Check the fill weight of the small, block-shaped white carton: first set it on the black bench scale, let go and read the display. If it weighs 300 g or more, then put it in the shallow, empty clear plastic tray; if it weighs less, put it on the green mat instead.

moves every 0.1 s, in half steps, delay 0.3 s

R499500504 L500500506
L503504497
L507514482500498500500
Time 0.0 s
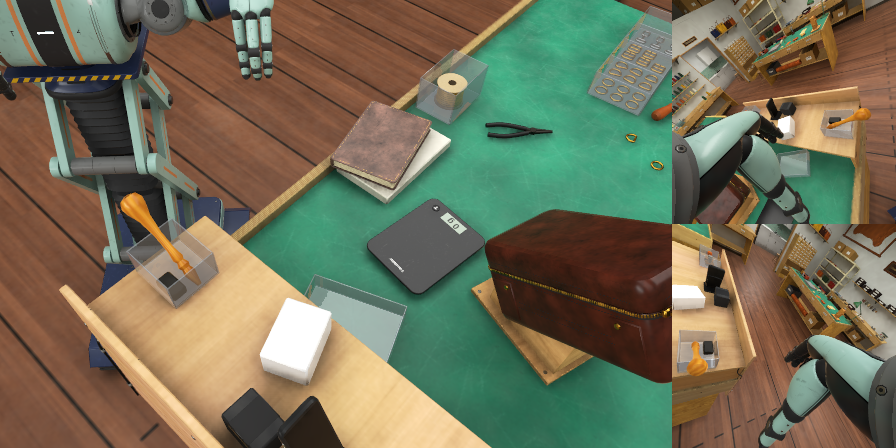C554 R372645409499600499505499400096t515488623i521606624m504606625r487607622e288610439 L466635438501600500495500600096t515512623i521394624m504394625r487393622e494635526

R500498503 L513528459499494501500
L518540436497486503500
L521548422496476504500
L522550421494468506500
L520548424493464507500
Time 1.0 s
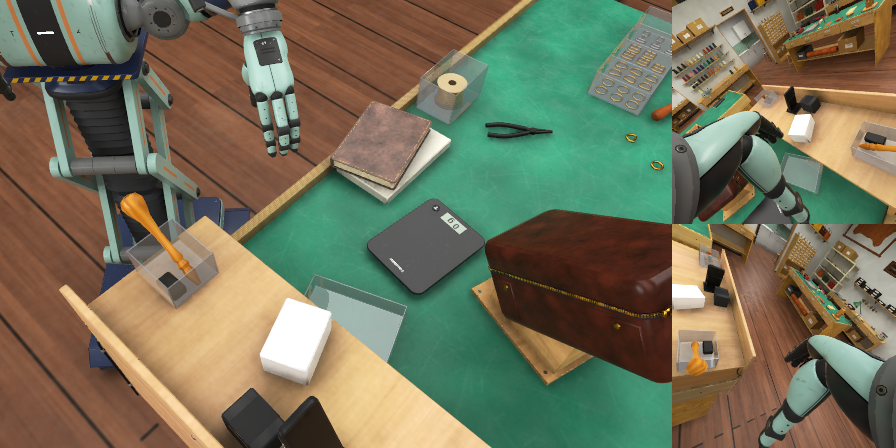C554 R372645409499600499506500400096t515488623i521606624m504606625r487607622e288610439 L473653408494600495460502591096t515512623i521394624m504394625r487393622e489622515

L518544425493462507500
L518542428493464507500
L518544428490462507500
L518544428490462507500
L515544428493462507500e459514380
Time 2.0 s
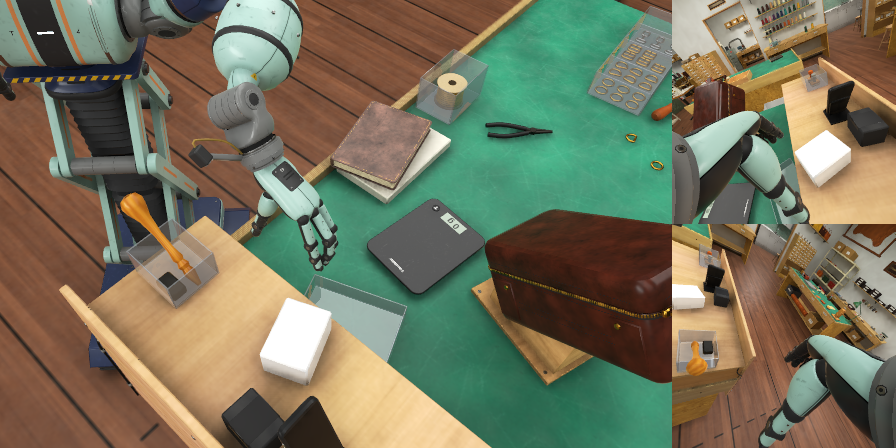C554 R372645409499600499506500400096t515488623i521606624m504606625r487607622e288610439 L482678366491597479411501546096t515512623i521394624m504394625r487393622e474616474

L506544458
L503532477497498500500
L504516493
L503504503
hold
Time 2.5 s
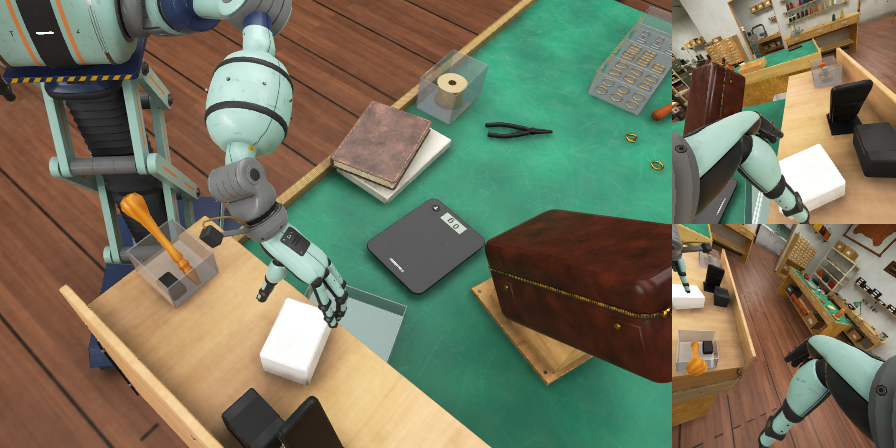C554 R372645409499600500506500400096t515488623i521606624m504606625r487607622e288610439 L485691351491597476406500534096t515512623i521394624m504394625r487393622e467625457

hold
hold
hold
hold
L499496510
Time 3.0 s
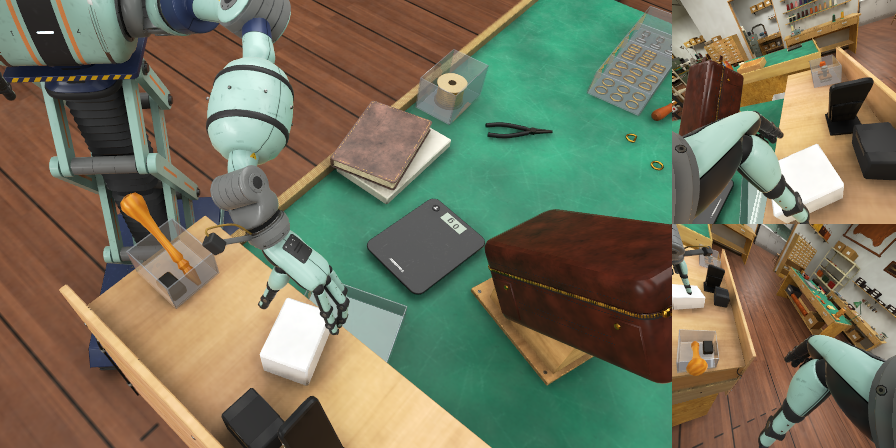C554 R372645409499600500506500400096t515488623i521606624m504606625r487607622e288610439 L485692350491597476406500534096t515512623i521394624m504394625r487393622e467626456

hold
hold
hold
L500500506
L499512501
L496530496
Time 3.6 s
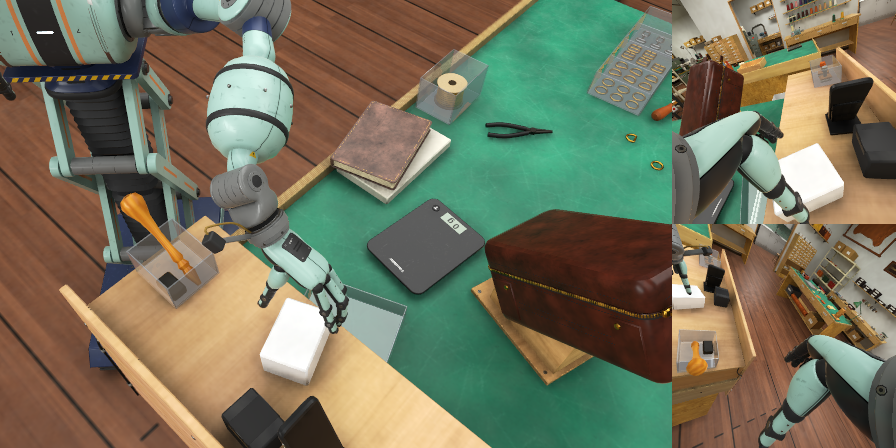C554 R372645409499600500506500400096t515488623i521606624m504606625r487607622e288610439 L485692351491597476406500534096t515512623i521394624m504394625r487393622e467626457

L491548492
L490556490t500499501i500501501m500502500r500502500
L493548493t500496501i500505501m500505500r500505500
L494532497t500496501r500505500
L497514503t500495501i500503501m500501500r500504500
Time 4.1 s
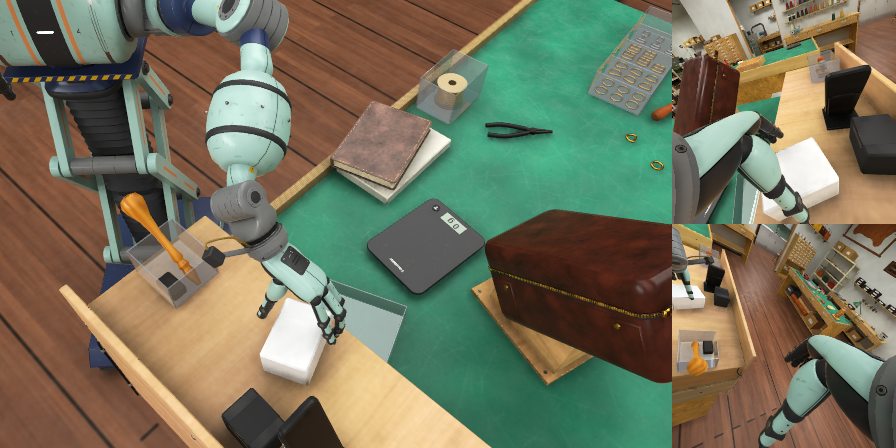C554 R372645409499600500506500400096t515488623i521606624m504606625r487607622e288610439 L484701348491597476406500534096t515512623i521395624m504394625r487394622e465630453

Lt500491502i500504501m500501500
Lt500499500i500501500m500502500
Lt500499500i500501500m500502500r500502500
Lt500498499i500503499m500504500r500505500
L499498504t500496500i500504500m500505500r500505500
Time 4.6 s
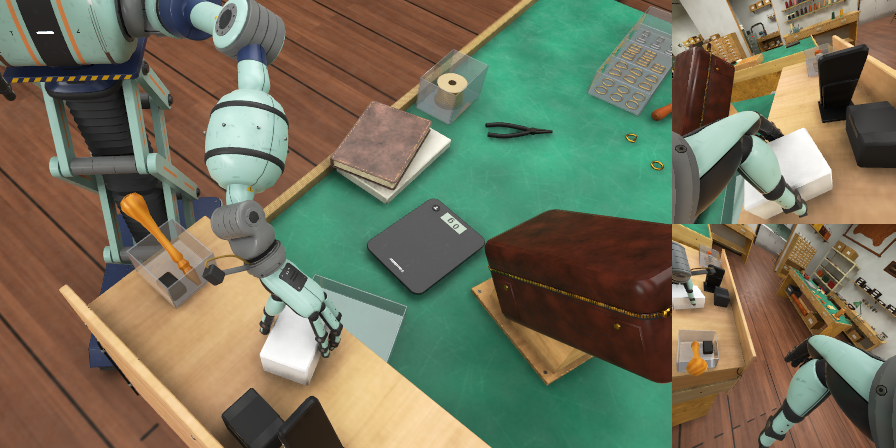C554 R372645409499600500506500400096t515488623i521606624m504606625r487607622e288610439 L483706347491597476406500534089t515504625i521401626m504399625r488399622e464632451

Lt500496500i500504500m500505500r500505500
Lt500495500i500505500m500505500r500505500
Lm500505500r500505500
Lt500496500i500499500m500505500r500501500
Lt500499500i500501500m499500500
Lt500484501i500509501m500503500r500502500
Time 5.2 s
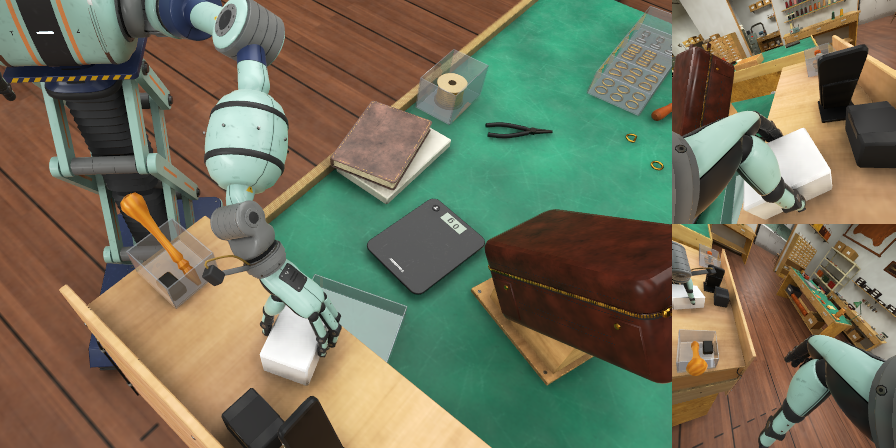C554 R372645409499600500506500400096t515488623i521606624m504606625r487607622e288610439 L483706347491597476406500534078t515499625i521407625m504406625r488406621e464633451

Lt501469498i500518500m500508499r500504500
Lt502458494i499523499m501513499r500507500
Li499523499
Lt502459494i499524499m500513499r500507500
L501496507501500499500
hold
Li500524499r501507500
hold
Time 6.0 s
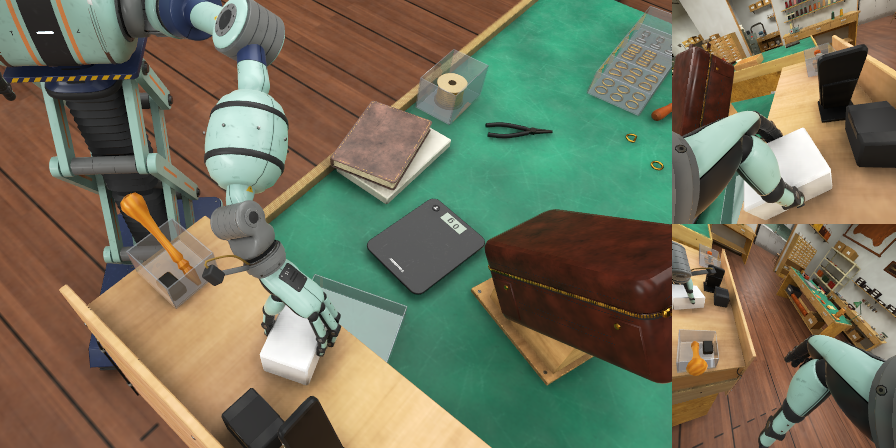C554 R372645409499600500506500400096t515488623i521606624m504606625r487607622e288610439 L483706347491597476406500534074t516497625i520408625m504408625r487408621e464633450

L499494507
L501484510
L509470517
L527462541
L547464566
L561474583t500459493
L565482587
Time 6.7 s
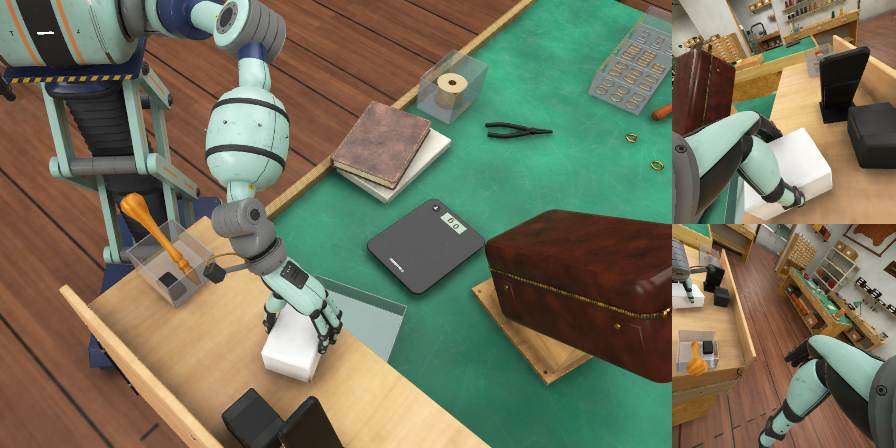C554 R372645409499600500506500400096t515488623i521606624m504606625r487607622e288610439 L485703348491597476406500534074t516497625i521408625m504408625r487408621e467630454

L567490589
L567492586500502500500
L567496589
L567496589
L568500590
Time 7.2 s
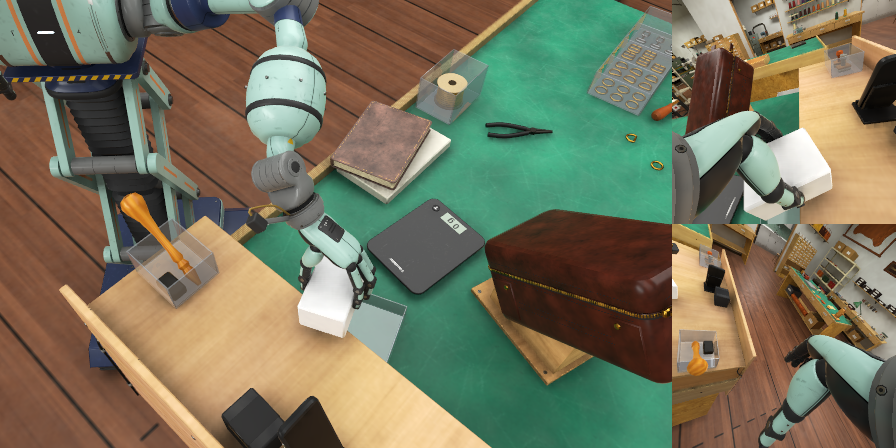C554 R372645409499600500506500400096t515488623i521606624m504606625r487607622e288610439 L501699368492597476406500534074t516497625i521408625m504408625r487408621e482628475

L567502592
L567508592
L565512593503500500500
L564516592e520552551
L558532595506500500500e521604549
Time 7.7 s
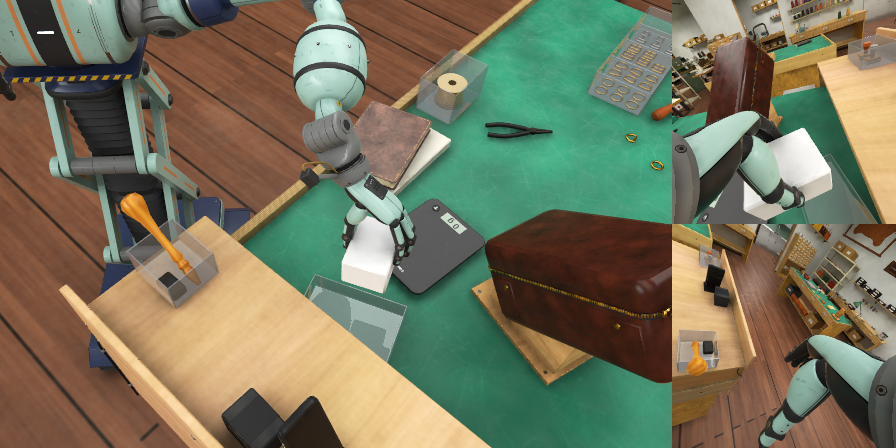C554 R372645409499600500506500400096t515488623i521606624m504606625r487607622e288610439 L519700390491596475406501535074t516497625i521408625m504408625r487408621e494638498

L546522573500502500500e510632535
L534522559e500614520
L533518558e493576518
L529546568e490562521
L530552555e490540516
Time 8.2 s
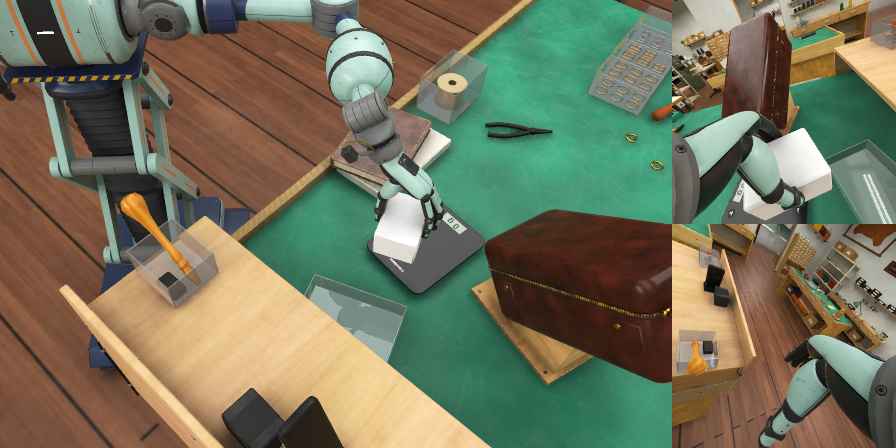C554 R372645409499600500506500400096t515488623i521606624m504606625r487607622e288610439 L533706405490597476407499536074t515497625i521408625m504408625r488408621e499672512

L530568549500504500500e490532513
L521578538e493524504
L514576525e494518497
L506566514e496512490
L500550508e499506484
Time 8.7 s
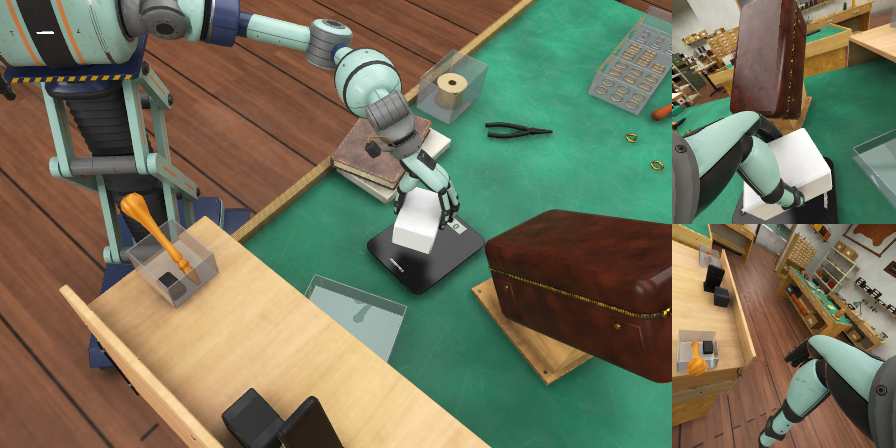C554 R372645409499600499506500400096t515488623i521606624m504606625r487607622e288610439 L543721420490597476407500536074t515497625i521408625m504408625r488408621e494690520

L496532507e501500482
L496520507e503498480
Le504494479
hold
hold
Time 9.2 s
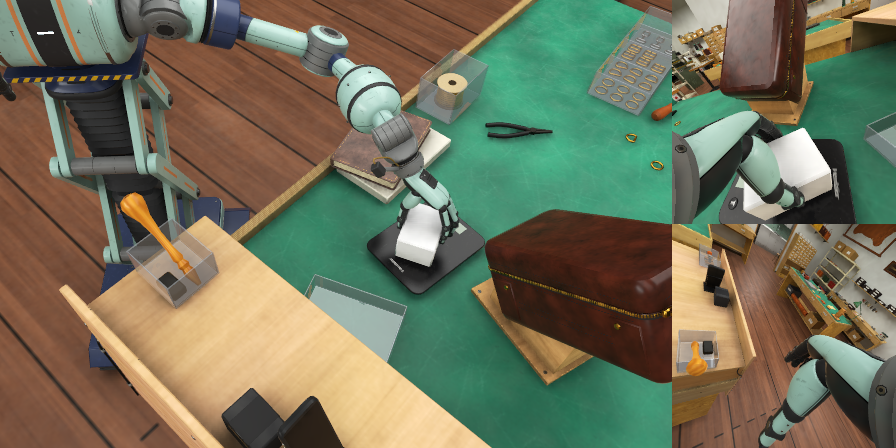C554 R372645409499600500506500400096t515488623i521606624m504606625r487607622e288610439 L545736422490597476407500537074t515497625i521408625m504408625r488408621e493694522

L494496506
hold
L497500506
L497504506
L496506504
L496506504
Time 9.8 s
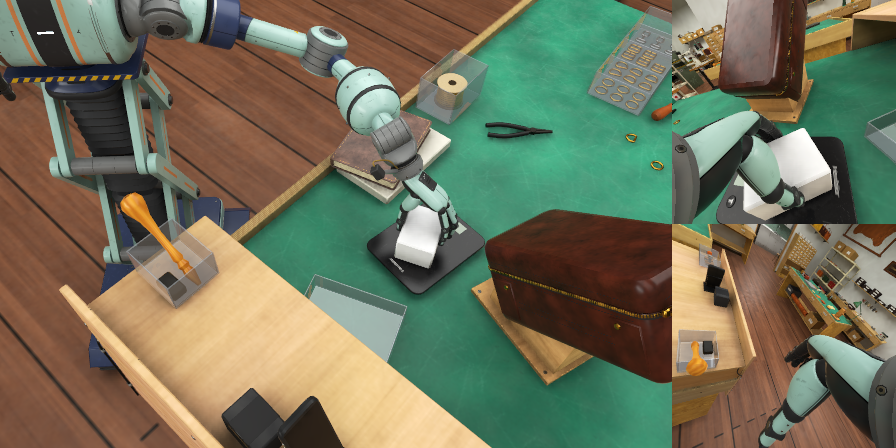C554 R372645409499600500506500400096t515488623i521606624m504606625r487607622e288610439 L545736422491597476407500537074t515497625i521408625m504408625r488408621e493695521

L496504504
L494508506
R499500504 L497496506
R500500503
hold
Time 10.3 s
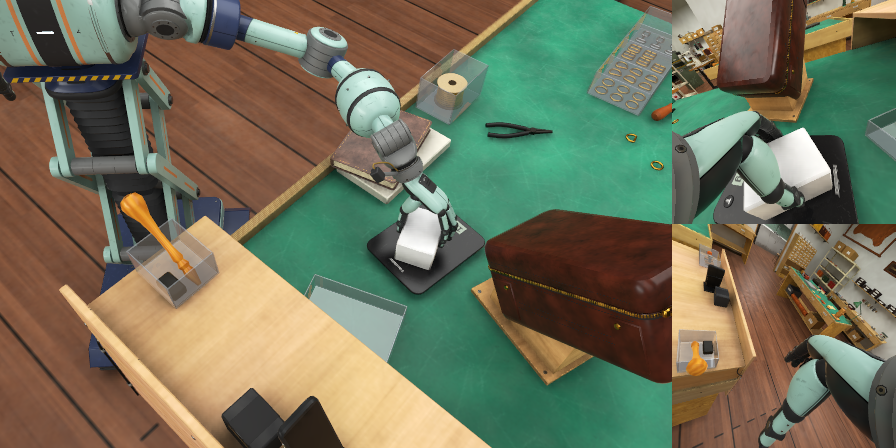C554 R372645409499600500506500400096t515488623i521606624m504606625r487607622e288610439 L545738422491597476407500537074t515497625i521408625m504408625r488408621e492695521

L496496504t500460494m502513499r500508501
hold
hold
L496498504t500479499i500512500m500506500r500504500
Lt501500500i499500500m499500500r500500499
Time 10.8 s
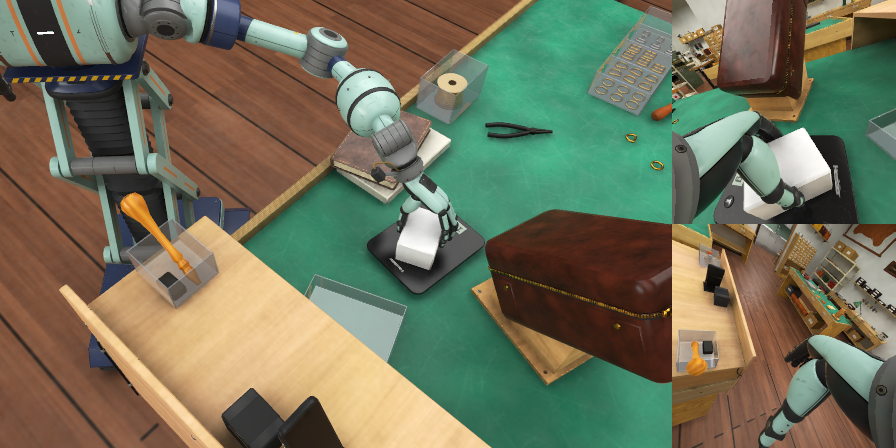C554 R372646409499600500506500400096t515488623i521606624m504606625r487607622e288610439 L546738422491597476407500537074t515497625i521408625m504408625r487408621e493695521

Lt500501500i500499500m499499500r500499500
Li500499500r500499500
Lt500499500i500499500m500499500r500499500
Lt500499500i500499500m500499500r500498500
Lt500504500i500495500m500495500r500495500
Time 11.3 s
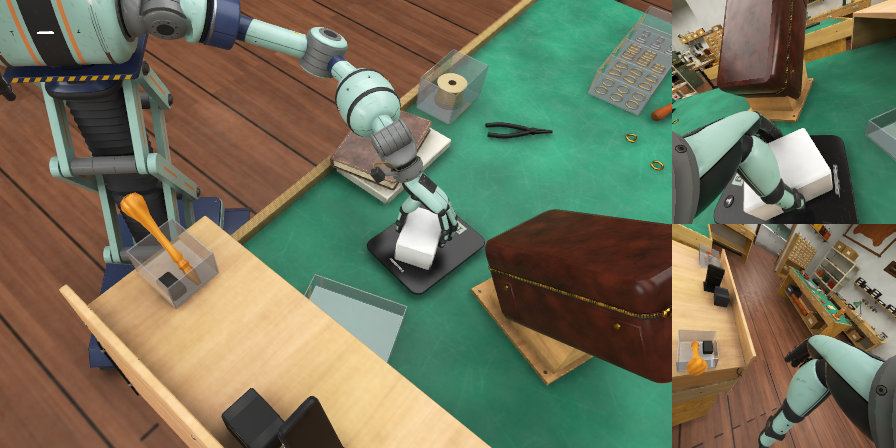C554 R372645409499600500506500400096t515488623i521606624m504606625r487607622e288610439 L546738422491597476407500537078t515500624i521407625m504407625r487406621e493695521

Lt500509500i500493500m500492500r500493500
Li500494500m500494500r500495500
Lt500503500i500498500m500498500
L494494506501500499500t500501500i500498500m500499500r500498500
L494482506504500499500m500498500r500498500
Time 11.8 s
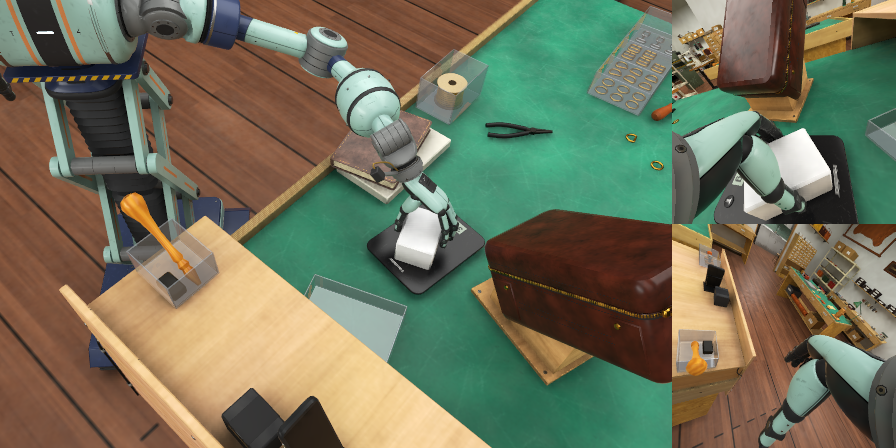C554 R372645409499600500506500400096t515488623i521606624m504606625r487607622e288610439 L545738422491597476407500537091t515506624i521400625m504400625r487400621e493695521

L496466504511500497500
L494452503520500494500
L493452504521500493500
L494460509516500493500
L494474509508500497500
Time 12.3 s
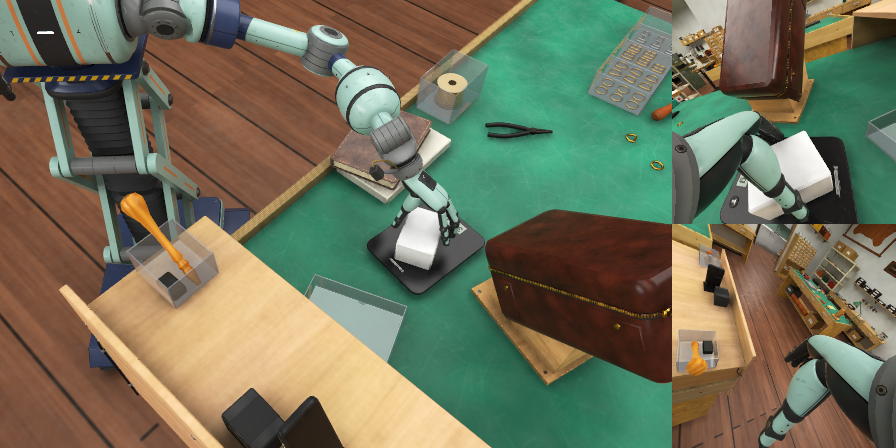C554 R372645409499600500506500400096t515488623i521606624m504606625r487607622e288610439 L545733422493598482407500536096t515509624i521397625m504397625r487398622e495690519

hold
L496496507
hold
hold
hold
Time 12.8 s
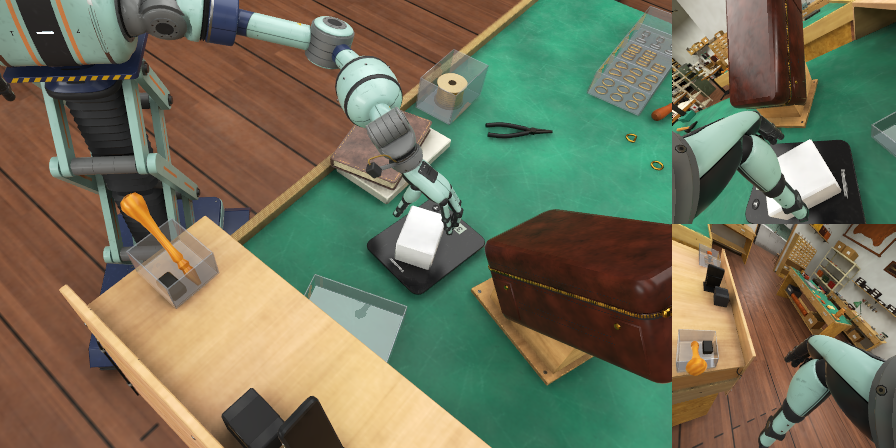C554 R372645409499600500506500400096t515488623i521606624m504606625r487607622e288610439 L545726422497600492407500536096t515509624i521397625m504397625r487397621e496685517

hold
L492500506
hold
hold
hold
L496512507
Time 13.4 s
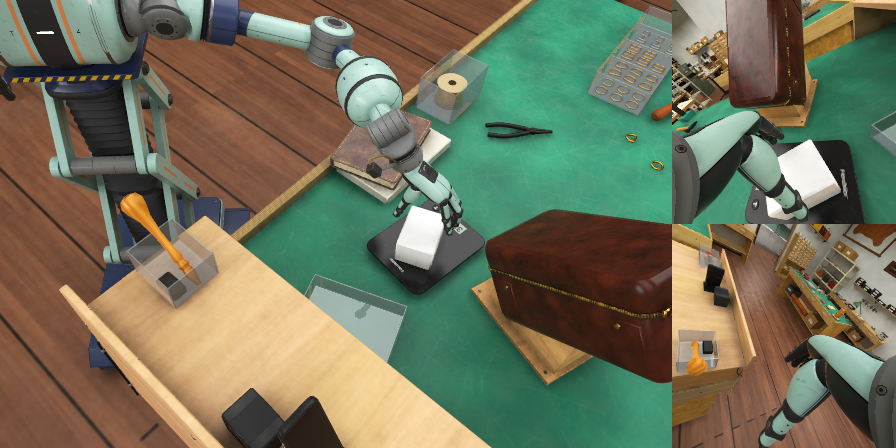C554 R372645409499600500506500400096t515488623i521606624m504606625r487607622e288610439 L545726422497600492407500536096t515509624i521397625m504397625r487397621e496685517

L497524508500502500500
L497538511
L497544511t500498500m500502500r500502500
L497540511t500499500i500501500m500501500
L496526510t500493502i500503501m500502501
L496512510t500499500i500499500m500502500
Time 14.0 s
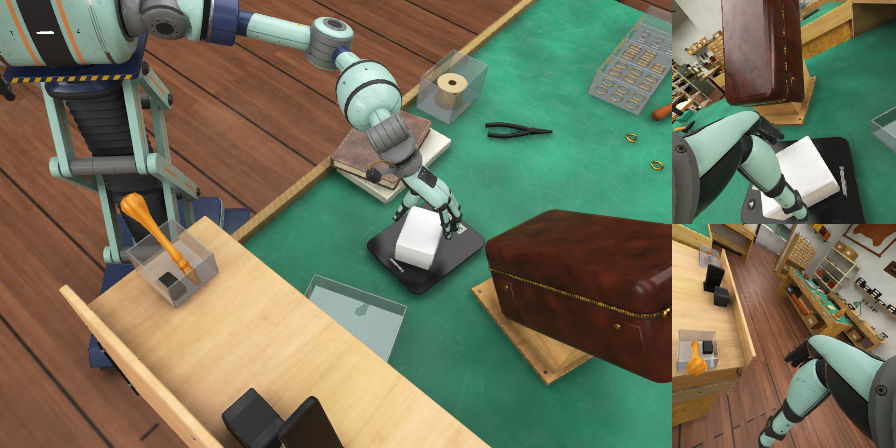C554 R372645409499600500506500400096t515488623i521606624m504606625r487607622e288610439 L545732422497600492407500537096t515509624i521397625m504397625r487397621e496687517

Lt500499500i500501500m501500500
Lt500495501i500504501m500501500
Lt500501500i500497499m500501500r500502500
Lt500498500m500505500r500505500
Lt500503499r500505500
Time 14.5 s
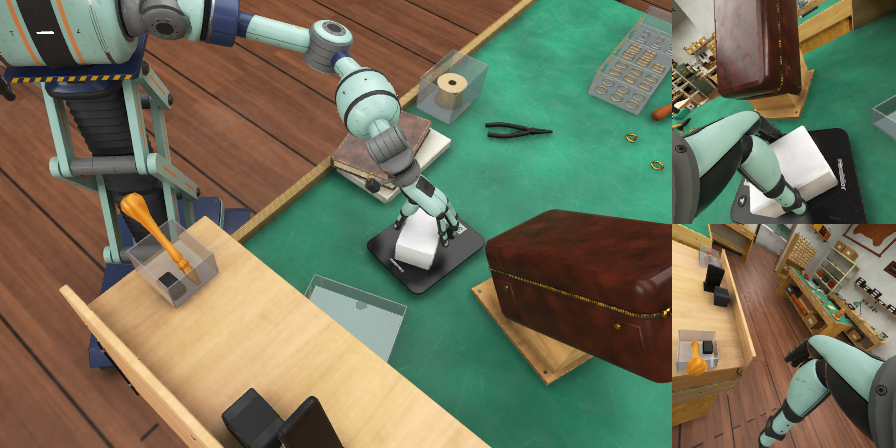C554 R372645409499600500506500400096t515488623i521606624m504606625r487607622e288610439 L545737422497600492407500537091t515505625i521400626m504399625r487399621e495688517

Lt500503499m500505500r500505500
Lm500505500r500505500
Lm500505500r500505500
Lm500505500r500505500
Lm500505500r500505500
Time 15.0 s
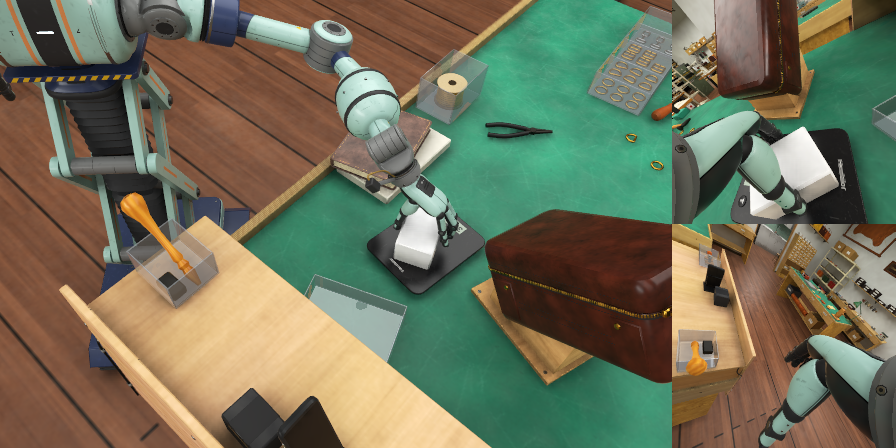C554 R372645409499600500506500400096t515488623i521606624m504606625r487607622e288610439 L545737422497600492407500537090t515506624i521398625m504405625r487405621e495688517

Lt500489502i500503501m500502500r500498500
Lt501473502i500512503m500505499r500497500
Lt502459500i499520504m500509499
Lt501463498i499519502m500514498r500502500
Li499518502m500516498r500506500
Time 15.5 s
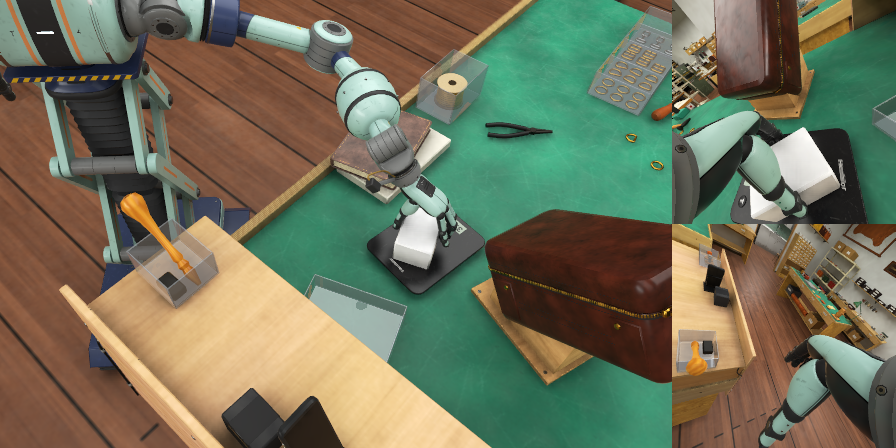C554 R372645409499600500506500400096t515488623i521606624m504606625r487607622e288610439 L545737422497600492407500537084t515503625i521399626m504410625r487409621e495688517

Lt501465497i500517502m501517498r501507500
Li500514502r500504500
Lr500501500
hold
hold
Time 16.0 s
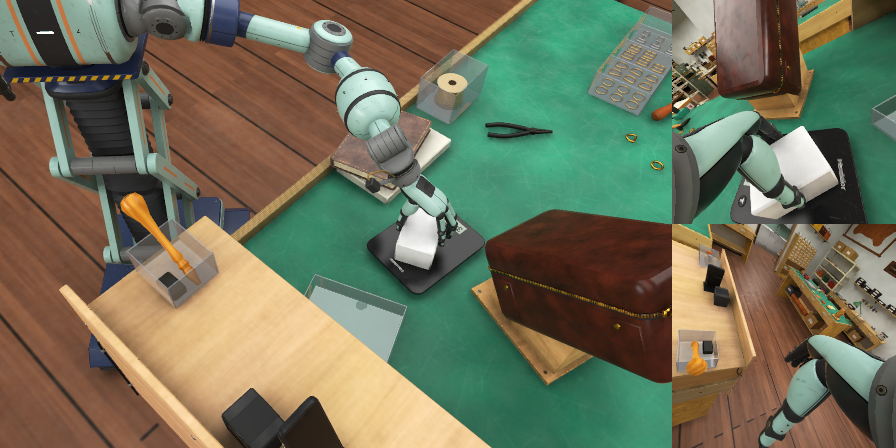C554 R372645409499600500506500400096t515488623i521606624m504606625r487607622e288610439 L545737422496600492407500537076t515498626i520406627m504409625r487409621e495688517

hold
hold
hold
L496500510
hold
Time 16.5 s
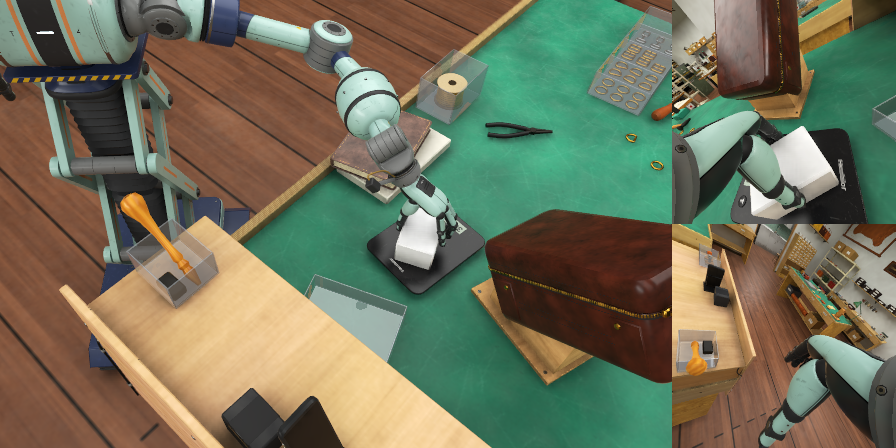C554 R372645409499600500506500400096t515488623i521606624m504606625r487607622e288610439 L546737422497600492407500537077t516498626i521405627m504409625r487408621e495688517

Lt499464497i500516502m500515498
hold
L496496510
L494484509
L492466503r500503501
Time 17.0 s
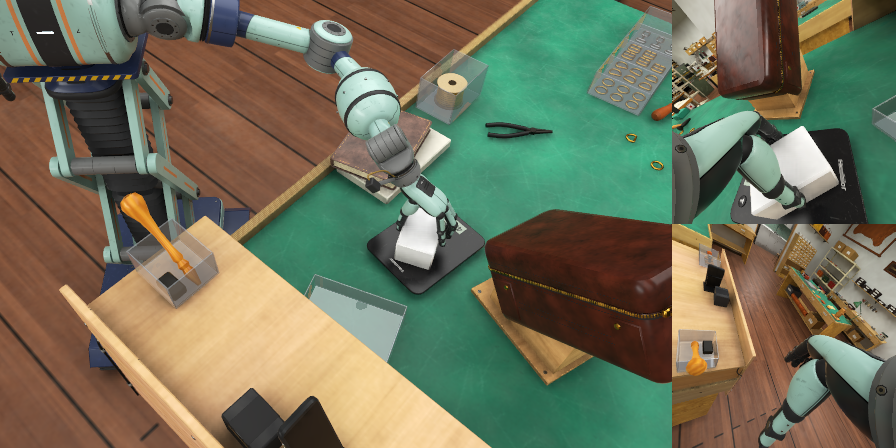C554 R372645409499600500506500400096t515488623i521606624m504606625r487607622e288610439 L545737422497600492407500537076t516498626i521405627m504409625r487408621e495688517

L474450483
L456446462e505484446
L446458449r501506500e498502434
L443476444e486534421
L439488434499502499500
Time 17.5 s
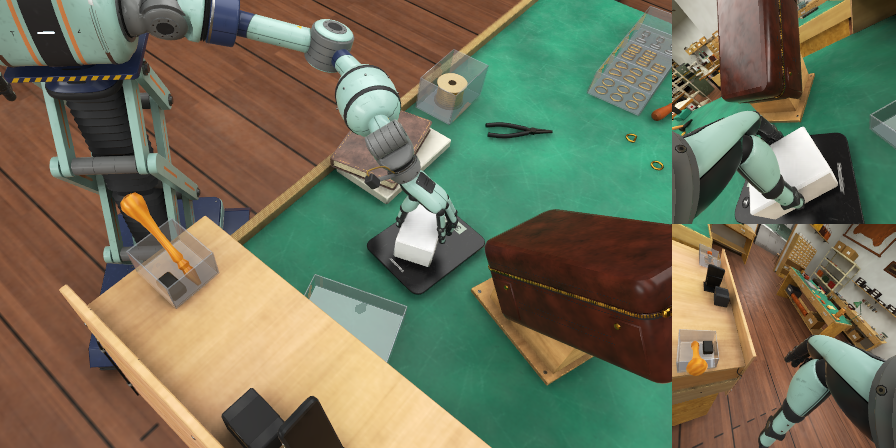C554 R372645409499600500506500400096t515488623i521606624m504606625r487607622e288610439 L542731419496600492407499537076t514498626i521406627m504409625r487408622e496685514

L432492424t502464497r500503500
L430492422497504500500
L426492421
L429492424
L433494428
